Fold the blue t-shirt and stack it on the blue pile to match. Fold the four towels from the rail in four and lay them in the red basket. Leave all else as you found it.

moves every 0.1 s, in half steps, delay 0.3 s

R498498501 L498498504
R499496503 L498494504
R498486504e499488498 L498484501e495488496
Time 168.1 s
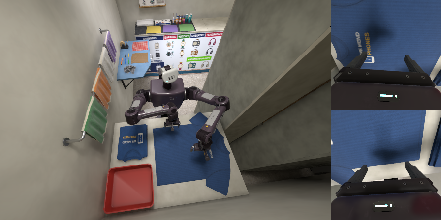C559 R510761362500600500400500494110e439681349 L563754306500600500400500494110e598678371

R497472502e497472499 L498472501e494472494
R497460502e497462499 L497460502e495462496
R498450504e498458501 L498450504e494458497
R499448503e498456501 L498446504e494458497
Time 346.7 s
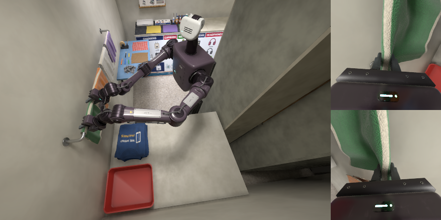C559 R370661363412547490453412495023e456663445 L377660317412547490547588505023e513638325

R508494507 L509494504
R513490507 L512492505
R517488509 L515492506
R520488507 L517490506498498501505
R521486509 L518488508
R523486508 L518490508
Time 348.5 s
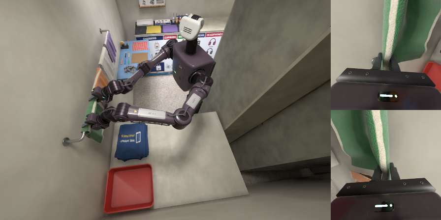C559 R377657363412547490453412494022e454663447 L383657318412547489547588505021e519637321

hold
R496500505500500500505 L498502504500500500505
hold
R493502504500500500505 L495504503500502500505
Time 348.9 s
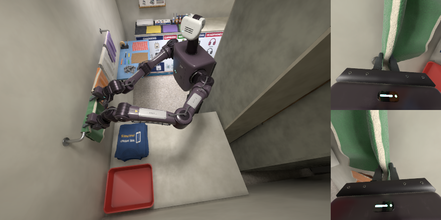C559 R378656363412547490453412494019e455663447 L383656318412547489546588505018e518637321

hold
L492504502500500500505
hold
R490504506499502503505
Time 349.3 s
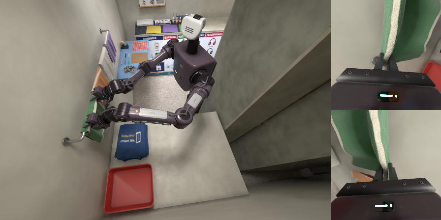C559 R378656363413547489453412494015e455663447 L384656318412546490546589505014e518637321

hold
R487504505500500500505 L490506503
hold
L490506503499500498500
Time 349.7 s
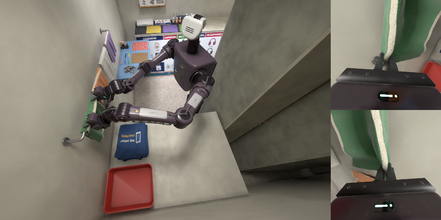C559 R379656363412546490454411495009e455663447 L384656318412546490546589505013e518637322

hold
hold
hold
hold
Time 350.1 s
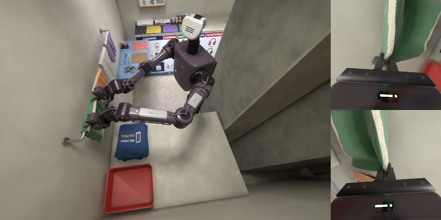C559 R379656363412547489454412495008e455663447 L384656318412547490546588505013e518637322

hold
hold
hold
hold
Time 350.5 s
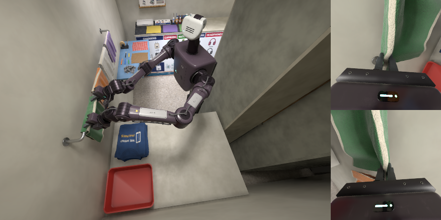C559 R379656363412547489454412495008e455663447 L384656318412547490546588505013e518637322

hold
hold
hold
hold
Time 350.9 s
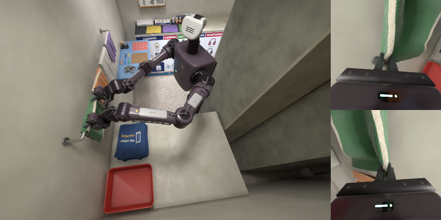C559 R379656363412547489454412495008e455663447 L384656318412547490546588505013e518637322

hold
hold
hold
hold
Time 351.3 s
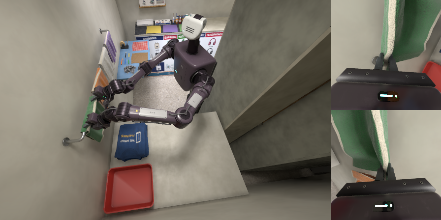C559 R379656363412547489454412495008e455663447 L384656318412547490546588505013e518637322

hold
hold
R490504506500500500490 L493504504500500500490
R494502506 L496502505
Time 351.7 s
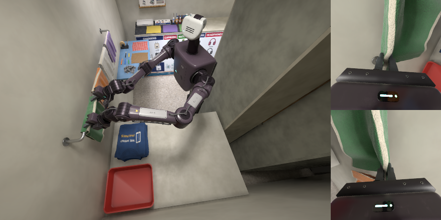C559 R379656363412547489454412495008e455663447 L384656318412547490546588505013e518637322

R497502506 L500500504
R499500507 L503498505500500500494
R503498505 L500500504
R507498508 L506498506
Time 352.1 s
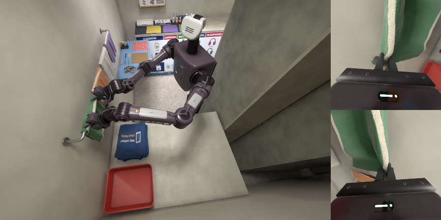C559 R379656363412547489453412494007e455663447 L384655318412547489546588506009e518637322

R508496507 L507496505
R511494507 L512492505
R513492507 L515490506
R513492507 L515488506
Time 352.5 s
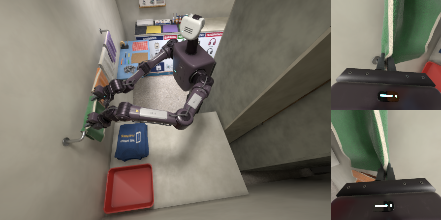C559 R379655364412547489454412494006e454663448 L385655318412547490546588506007e520637320

R513490507 L512490505
R512490505 L510492506
R507494505 L507494505
hold
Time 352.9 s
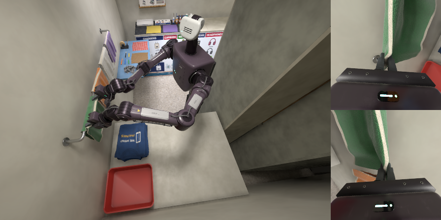C559 R381654364412547490453412494006e453663448 L387654319412547490546588506009e522637319

hold
L502500503
hold
hold
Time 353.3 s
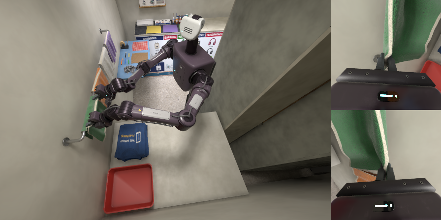C559 R382653364412547490453412494006e453662449 L388653319412547489546588506009e523637319

hold
hold
hold
hold
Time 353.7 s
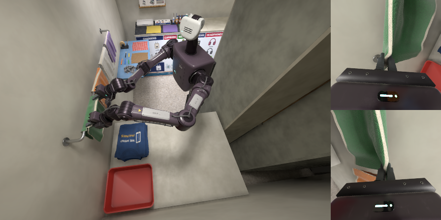C559 R382653364412547490453412494006e453662449 L388653318412547490546588506009e523637319

hold
hold
hold
hold
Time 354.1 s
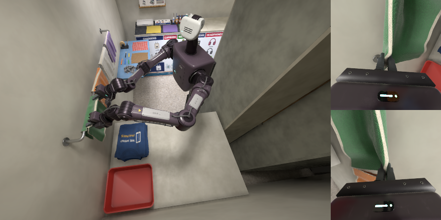C559 R382653364412547490453412494006e453662449 L388653318412547490546588506009e523637319

hold
hold
hold
hold
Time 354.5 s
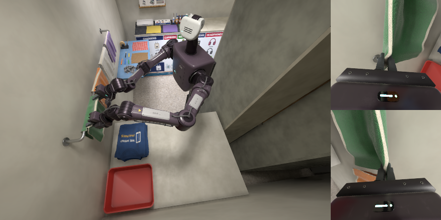C559 R382653364412547490453412494006e453662449 L388653318412547490546588506009e523637319

hold
hold
hold
hold
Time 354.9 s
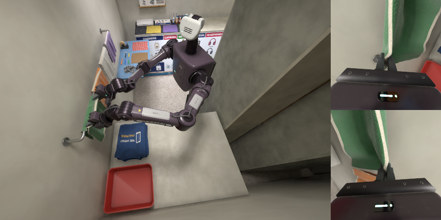C559 R382653364412547490453412494006e453662449 L388653318412547490546588506009e523637319

hold
hold
hold
hold
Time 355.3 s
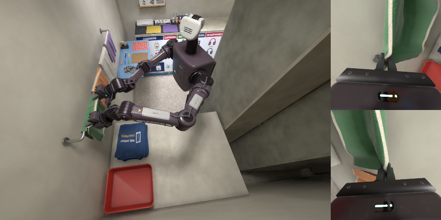C559 R382653364412547490453412494006e453662449 L388653318412547490546588506009e523637319

hold
hold
hold
hold
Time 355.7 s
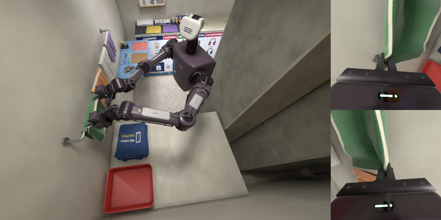C559 R382653364412547490453412494006e453662449 L388653318412547490546588506009e523637319

hold
hold
hold
hold
